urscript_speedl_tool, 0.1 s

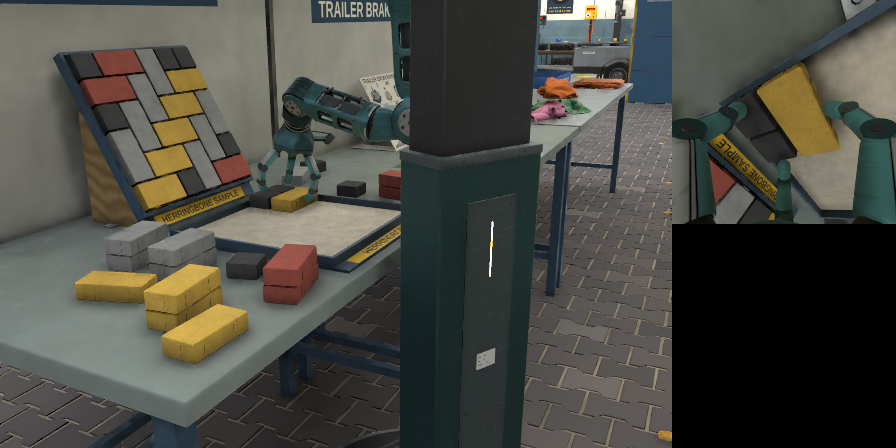R -123 363 1487, -21 97 11, 0 11 -99, 100, tips 0 -57 153, 53 30 153, -49 29 152. Base. Camera 414, -1 29 96, 100 2 0

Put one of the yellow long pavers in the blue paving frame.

speedl(in_tool([-0.005, 0.000, 0.002, 0.00, 0.00, 0.00]), a=5)
rq_move(86)
set_thumb([0.000, -0.020, 0.002])
set_index([0.012, 0.005, -0.002])
set_middle([-0.013, 0.005, 0.004])
set_base([0.000, 0.000, 0.00])
